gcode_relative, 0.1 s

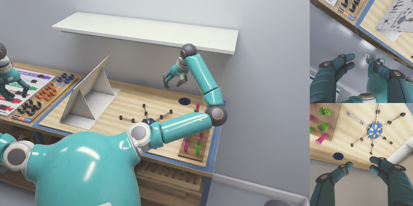R 389 -448 269, 35 17 -92, -5 99 16, 39, tips 0 -29 146, 12 27 147, -12 27 147. L 357 269 326, 14 0 -99, 0 -100 0, 30, tips 0 24 145, 12 -23 146, -12 -23 146. Base. Camera -656 -136 975, 78 -16 -60, -20 -98 0

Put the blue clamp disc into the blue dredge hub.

T1 G91 G1 X5.3 Y-5.2 Z-25.2 A-1.0 B1.1 C-0.3 S39.7
T2 G91 G1 X0.0 Y0.0 Z0.0 A0.0 B0.0 C0.0 S30.4
